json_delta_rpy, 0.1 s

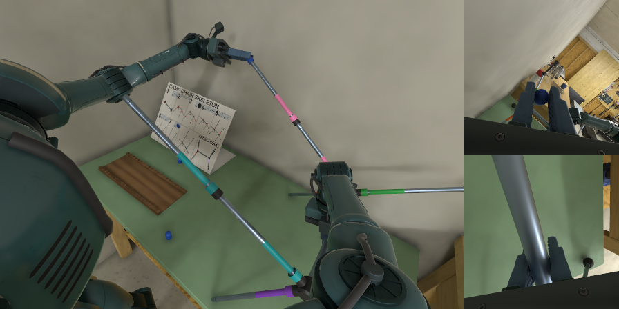R 607 -108 175, 13 -30 -94, 39 -86 33, 18. L 628 402 495, 62 -78 1, -69 -54 48, 19. Base. Camera 206 -227 677, 42 67 -61, 87 -48 8

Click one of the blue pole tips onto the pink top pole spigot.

{"right": {"grip": 0.00}, "left": {"position": {"x": 0.5, "y": -1.8, "z": -1.4}, "rotation": {"roll": -0.9, "pitch": 2.6, "yaw": 1.7}, "grip": 0.00}}
